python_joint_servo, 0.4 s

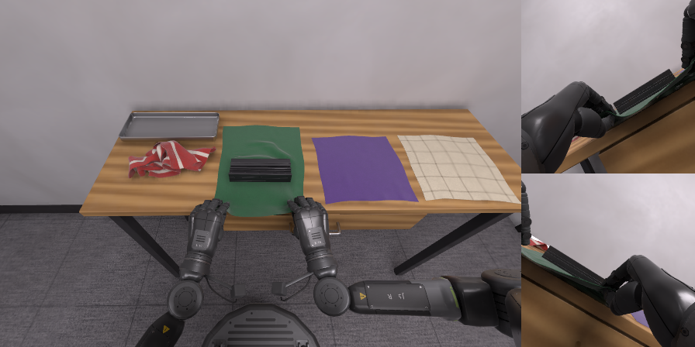R joints 33 42 -95 118 -70 -77 108, 389 -85 842, 82 18 -54, 54 7 84, 0, tips 16 49 118, 22 57 128, 4 53 126, -13 51 122, -28 53 110. L joints -22 14 -25 118 -104 -19 106, 385 97 838, 83 -16 -53, -53 6 -85, 0, tips 16 -46 122, 22 -57 127, 4 -52 126, -12 -51 122, -28 -53 110. Torso joints 294. Base. Head 0 50. Camera 85 0 1378, 61 0 -79, 0 -100 0
right.servo_j([0.573, 0.740, -1.659, 2.060, -1.216, -1.352, 1.883])
right.gripper.move(0.000)
right.move_thumb(0.016, 0.049, 0.118)
right.move_index(0.022, 0.057, 0.128)
right.move_middle(0.004, 0.053, 0.126)
right.move_ring(-0.013, 0.051, 0.122)
right.move_little(-0.028, 0.053, 0.110)
left.servo_j([-0.386, 0.240, -0.437, 2.052, -1.811, -0.335, 1.857])
left.gripper.move(0.000)
left.move_thumb(0.016, -0.046, 0.122)
left.move_index(0.022, -0.057, 0.127)
left.move_middle(0.004, -0.052, 0.126)
left.move_ring(-0.012, -0.051, 0.122)
left.move_little(-0.028, -0.053, 0.110)
torso.move(0.294)
base.move(0.000, 0.000, 0.000)
head.move(0.000, 0.872)

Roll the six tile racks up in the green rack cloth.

right.servo_j([0.639, 0.777, -1.646, 2.185, -1.041, -1.333, 1.770])
right.move_thumb(0.019, 0.067, 0.107)
right.move_index(0.021, 0.048, 0.125)
right.move_middle(0.004, 0.049, 0.124)
left.servo_j([-0.314, 0.312, -0.476, 2.195, -1.041, -0.425, 1.148])
left.move_thumb(0.020, -0.060, 0.115)
left.move_index(0.021, -0.048, 0.124)
left.move_middle(0.004, -0.049, 0.125)
left.move_ring(-0.012, -0.051, 0.121)
